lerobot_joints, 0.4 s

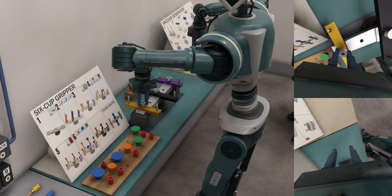R joints 67 87 -74 127 -96 85 -39, 326 -359 172, 0 -1 -100, -98 17 0, 39. L joints 97 36 -119 115 -95 65 -139, 383 135 105, 0 0 -100, -61 -79 0, 24. Torso joints 493. Base. Camera -351 1486 1027, 40 -76 -50, -88 -47 0
{"right_j1.pos": 67.0, "right_j2.pos": 86.5, "right_j3.pos": -74.4, "right_j4.pos": 127.1, "right_j5.pos": -95.6, "right_j6.pos": 85.3, "right_j7.pos": -39.3, "right_grip.pos": 35, "left_j1.pos": 97.2, "left_j2.pos": 36.1, "left_j3.pos": -119.2, "left_j4.pos": 114.9, "left_j5.pos": -95.2, "left_j6.pos": 64.8, "left_j7.pos": -139.5, "left_grip.pos": 22, "t1.pos": 493.1, "forward.pos": 0.0, "left.pos": 0.0, "turn_left.pos": 0.0}

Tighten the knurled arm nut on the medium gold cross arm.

{"right_j1.pos": 67.0, "right_j2.pos": 86.5, "right_j3.pos": -74.4, "right_j4.pos": 127.1, "right_j5.pos": -95.6, "right_j6.pos": 85.4, "right_j7.pos": -39.3, "right_grip.pos": 35, "left_j1.pos": 97.3, "left_j2.pos": 35.8, "left_j3.pos": -119.2, "left_j4.pos": 114.8, "left_j5.pos": -95.0, "left_j6.pos": 65.2, "left_j7.pos": -150.1, "left_grip.pos": 32, "t1.pos": 493.0, "forward.pos": 0.0, "left.pos": 0.0, "turn_left.pos": 0.0}
